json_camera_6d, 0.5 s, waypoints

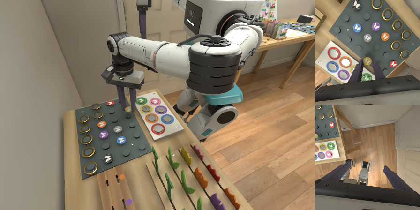R -76 -367 793, -2 75 66, -14 -66 74, 128. L -119 9 632, -3 75 66, -97 -19 17, 32. Base. Camera 1285, 2 -75 -67
{"right": {"position": [-0.076, -0.367, 0.793], "rotation": [-0.989, 0.079, -0.121, -0.143, -0.659, 0.738], "gripper": 0.128}, "left": {"position": [-0.119, 0.009, 0.632], "rotation": [-0.254, 0.637, -0.728, -0.967, -0.190, 0.172], "gripper": 0.032}, "base": [0.000, 0.000, 0.000]}

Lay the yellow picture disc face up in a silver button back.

{"right": {"position": [-0.076, -0.367, 0.793], "rotation": [-0.990, 0.079, -0.121, -0.143, -0.659, 0.738], "gripper": 0.128}, "left": {"position": [-0.053, -0.006, 0.660], "rotation": [-0.332, 0.624, -0.708, -0.943, -0.236, 0.235], "gripper": 0.028}, "base": [0.000, 0.000, 0.000]}
